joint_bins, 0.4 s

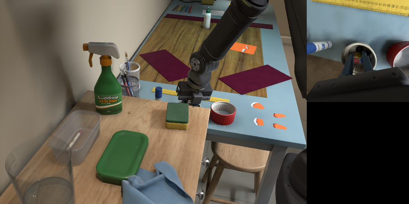R joints 42 42 107 0 17 -155, 389 -327 30, 18 -16 -97, -91 -41 -10, 27. Camera 297 599 676, 19 -81 -55, -97 -24 2

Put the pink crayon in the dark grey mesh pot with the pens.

128 107 133 128 144 128 61
